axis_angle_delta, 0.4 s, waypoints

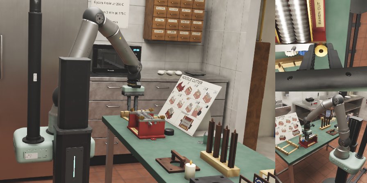R 170 -382 963, 1 0 -100, 1 100 0, 23. Camera -1562 329 1407, 90 -38 -18, -38 -92 7

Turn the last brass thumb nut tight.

position: 0.0 0.1 0.0; rotation: 0.01 0.00 -1.00 53.4; gripper: 0.0
